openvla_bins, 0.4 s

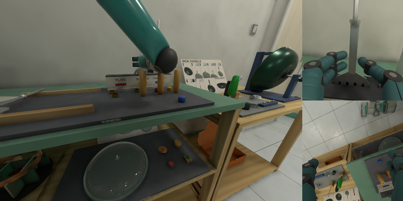R 295 -241 65, 0 94 34, -100 0 0, 126, tips 0 -75 146, 12 74 147, -12 74 147. L -48 -191 501, -38 -32 87, 92 -14 36, 20, tips 0 19 146, 12 -18 147, -12 -18 147. Base. Camera 138, 0 -94 -35

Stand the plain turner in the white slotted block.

128 128 128 128 128 128 255 128 128 128 128 128 128 128 128 128 129 128 124 128 128 128 51 128 128 128 128 128 128 128 128 128 128 128 128
